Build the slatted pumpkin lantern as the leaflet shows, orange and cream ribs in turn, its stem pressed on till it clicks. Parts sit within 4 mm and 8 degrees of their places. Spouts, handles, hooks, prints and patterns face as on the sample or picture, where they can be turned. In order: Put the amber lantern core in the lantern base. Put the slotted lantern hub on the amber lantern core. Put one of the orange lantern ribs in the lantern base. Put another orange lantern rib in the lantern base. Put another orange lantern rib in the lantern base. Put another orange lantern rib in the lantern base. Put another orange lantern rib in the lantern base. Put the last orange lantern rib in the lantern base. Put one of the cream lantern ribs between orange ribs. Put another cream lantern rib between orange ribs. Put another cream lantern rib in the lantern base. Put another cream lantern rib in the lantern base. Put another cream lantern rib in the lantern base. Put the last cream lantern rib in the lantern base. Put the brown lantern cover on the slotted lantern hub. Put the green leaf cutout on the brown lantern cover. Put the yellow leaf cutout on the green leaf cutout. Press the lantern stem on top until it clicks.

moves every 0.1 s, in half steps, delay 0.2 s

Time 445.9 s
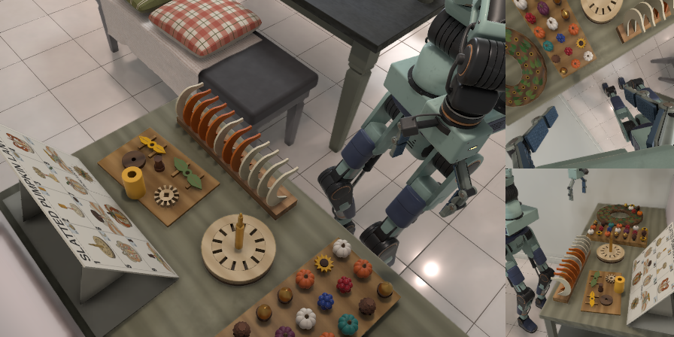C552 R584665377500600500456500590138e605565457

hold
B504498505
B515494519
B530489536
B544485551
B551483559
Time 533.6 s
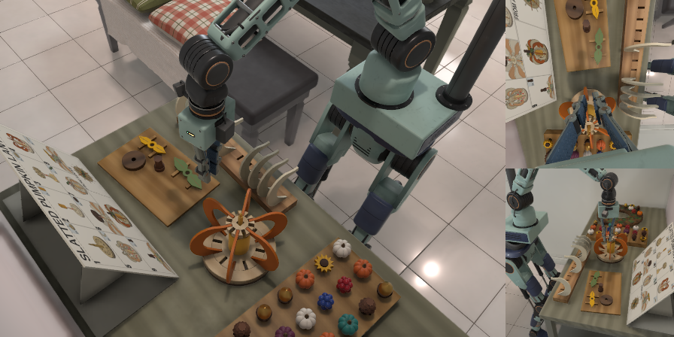C552 R483684396499600500552501585016e547575441

R478496578500462500500
R479498576500462500500
R481498577500462500500
R478498578500462500500
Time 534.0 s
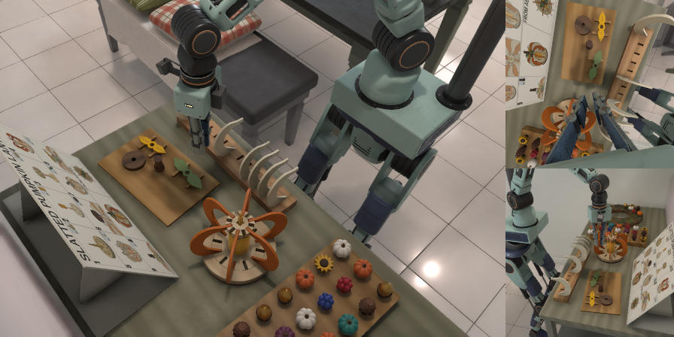C552 R478682413500600499526501597016e547573450

R479498576502462501500
R480498575502462501500
R479498576500462500500
R479498576500462500500
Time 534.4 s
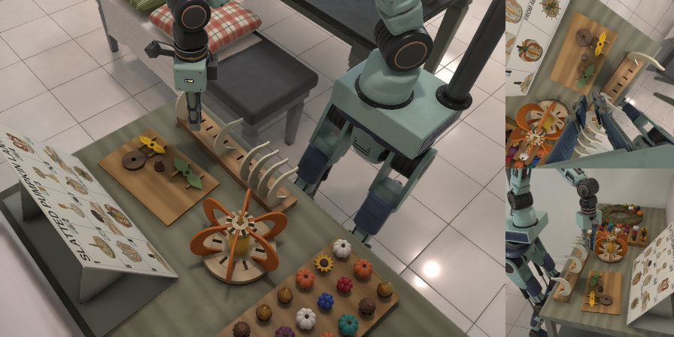C552 R473682430499600500497500600016e547572457

R478500578502462501500
R481500577502462501500
R481500577503462499500
R479504576500462500500
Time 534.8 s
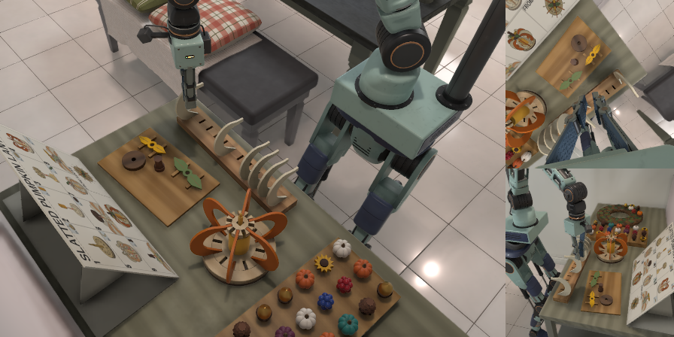C552 R468682447499600499469500595016e545572464

R478512574500462500500
R481524568502466501500
R483532558502470501500
R490534540500480500500
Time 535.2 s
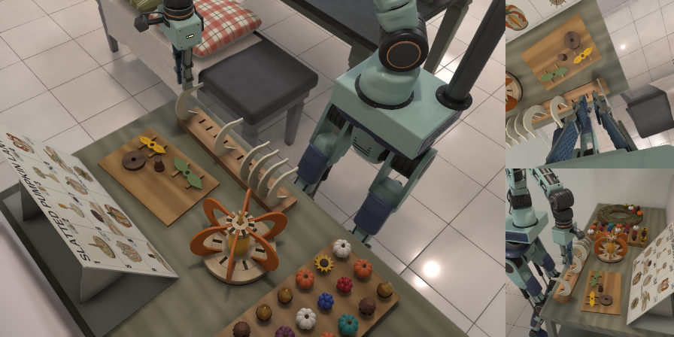C552 R464683464500600499443500582016e542574471

R496530518
R498522504
R501512498502500501500
R501504498
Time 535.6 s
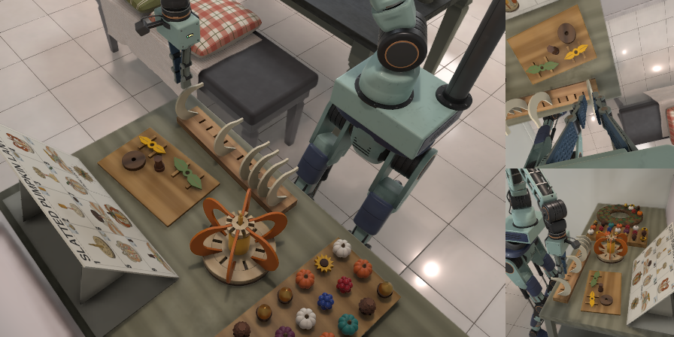C552 R461690471500600499434501575016e538577476

R500500500
hold
hold
R500514500
R499530502
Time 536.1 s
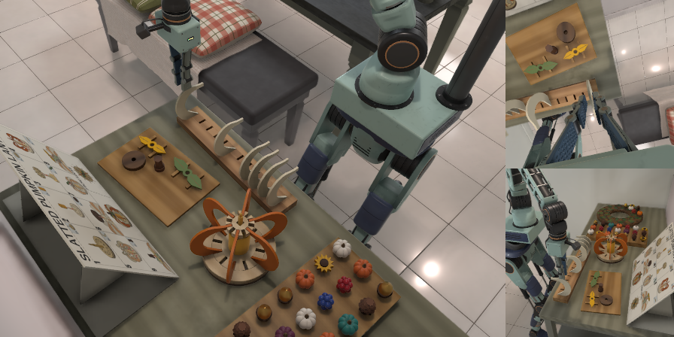C552 R461691471500600500434500575016e538577475

R499540502
R500538500e484512510
R501530498
R500520500
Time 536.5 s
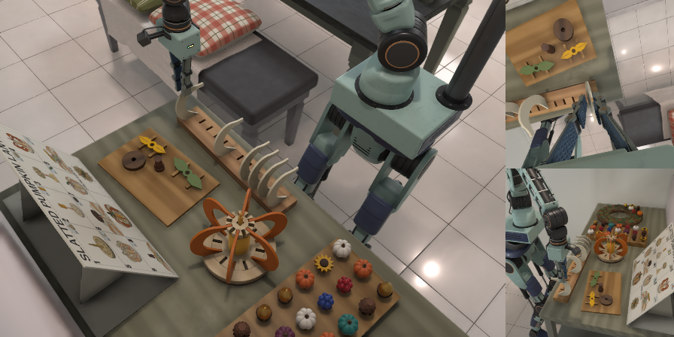C552 R461698471500600500434500575016e535579476

hold
R500502500
R500500500500500500484
R500500500
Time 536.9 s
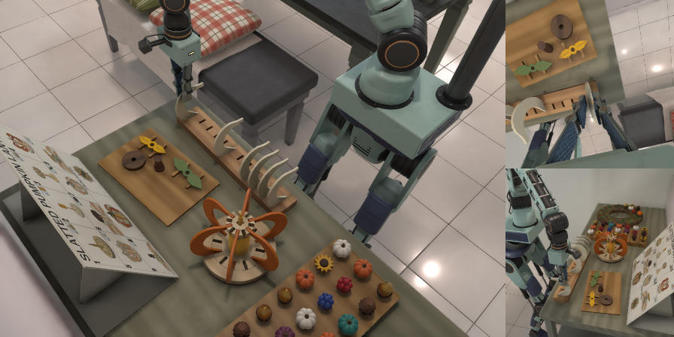C552 R461701471500600500434500575016e533581477

hold
hold
hold
hold
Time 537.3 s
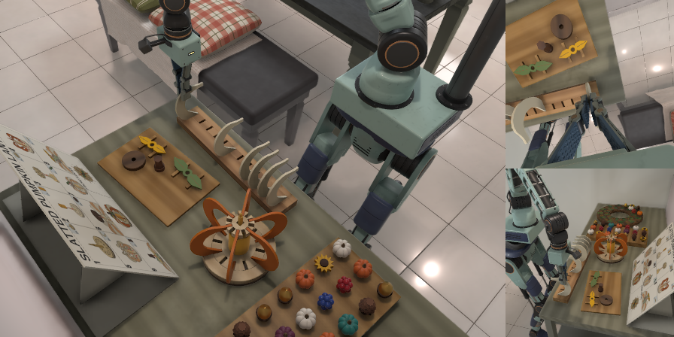C552 R461702471500600500434500575004e533581477

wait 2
R500476500
R500450500
R502424496500502500500
R505408489500508500500
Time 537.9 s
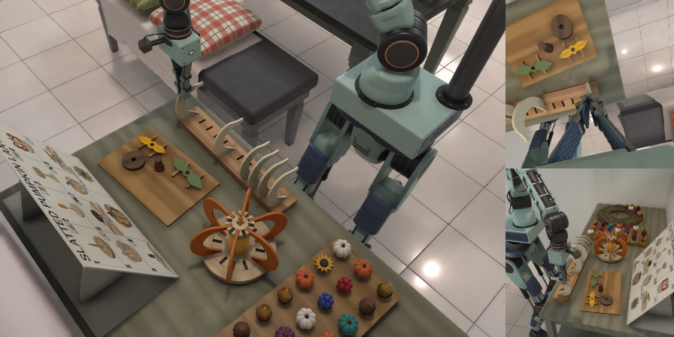C552 R461700471500600500434500575004e534580477

R510404478500516500500
R514412467500524500500
R516436457501530498500
R519458451499534497500
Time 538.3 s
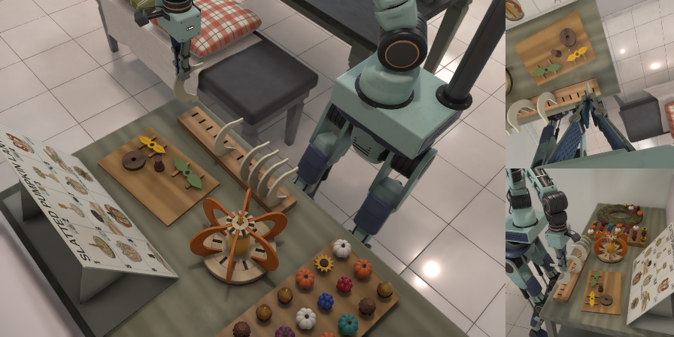C552 R463681468499600500439499579004e543574474

R521478448498536499500
R522490449500536500500
R521498448500538500500
R520502450501536498500
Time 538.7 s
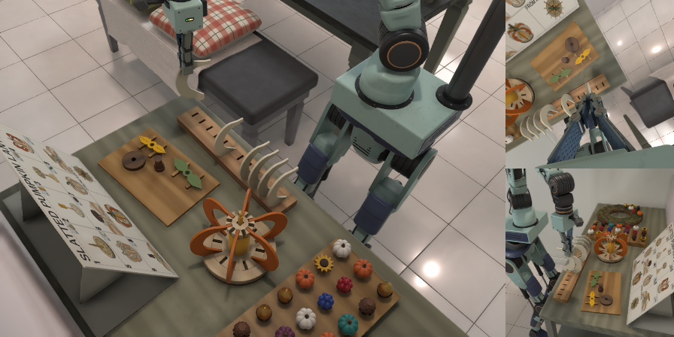C552 R467670458499600500460500592004e549570469

R520502450499536497500
R521500448498536499500
R522500449500536500500
R521502450500536500500
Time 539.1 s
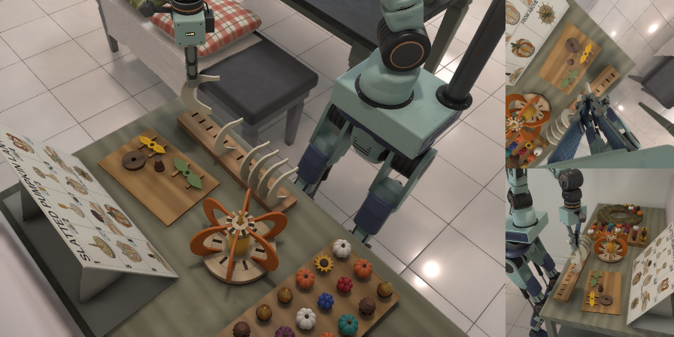C552 R471670447500600500487500599004e552569464

R520502450500536500500
R520502450498538499500
R521500448498538499500
R521500448500536500500
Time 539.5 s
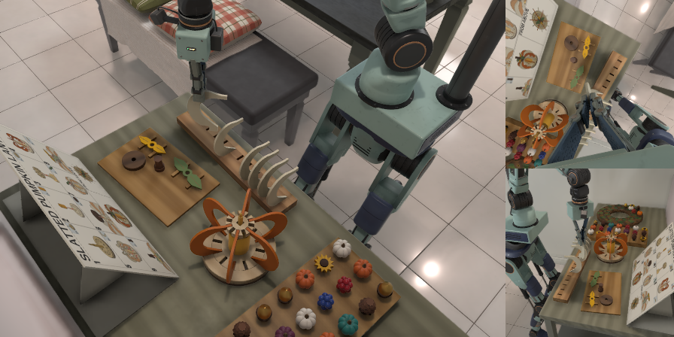C552 R476670436500600500515500599004e554568460

R521500448500536500500
R522502449500536500500
R521502450500536500500
R520502450500538500500
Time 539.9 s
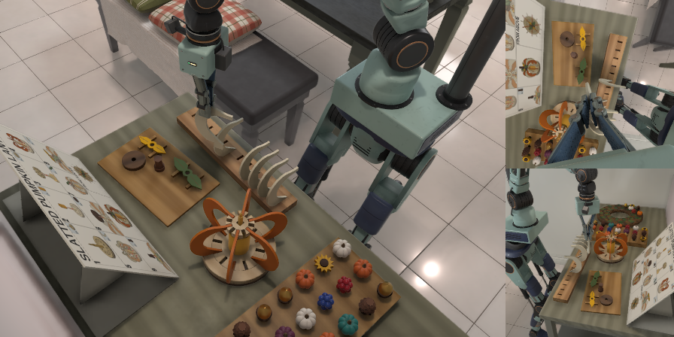C552 R481670424500600500542500591004e556567457

R520500450498538499500
R520500450498536499500
R521502448500536500500e499504488
R521506448500536500500
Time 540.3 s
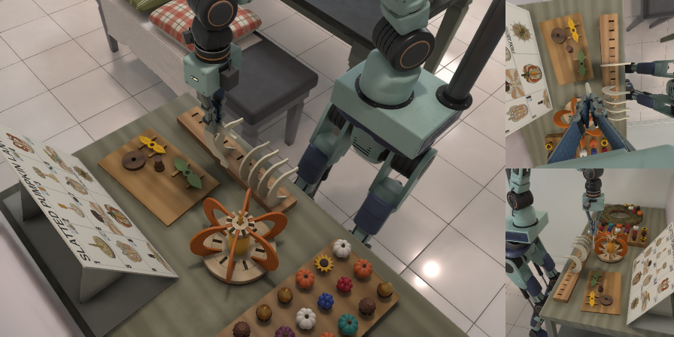C552 R486671413500600500565500576004e557567453

R520514450500536500500
R521524450498536499500
R521544452499536502500
R516562457499532502500
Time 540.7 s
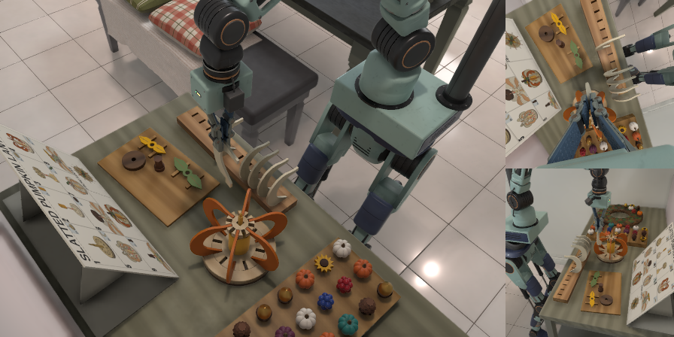C552 R490672402500600500583500555004e556569449

R511576468500522500500
R507580481500514500500
R503562493
R503536499
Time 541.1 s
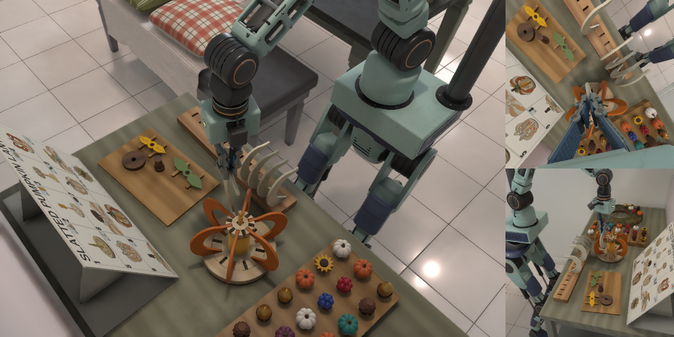C552 R494685393500600500594500535004e553572442

R502518501
R500510500
hold
hold
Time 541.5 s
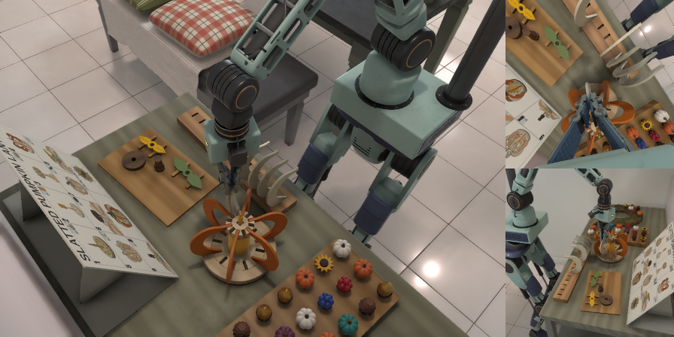C552 R495695392499600500595501532004e550574439

R500500500
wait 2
R499508502
R499516502
R500520500
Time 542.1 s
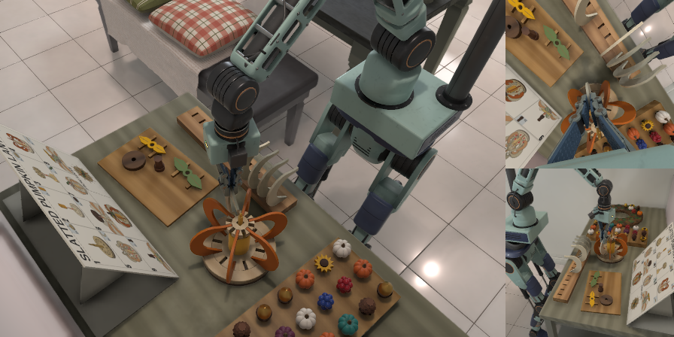C552 R495695392499600500595501532004e549575439

R500518500
R500516500
R500514500
hold
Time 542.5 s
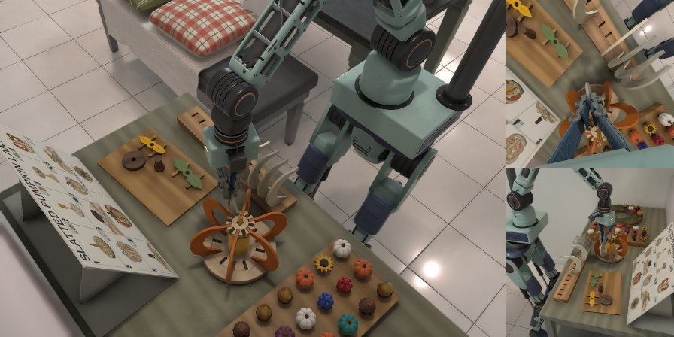C552 R495699392500600500595500532004e548576438

hold
hold
R500500500500500500510
hold
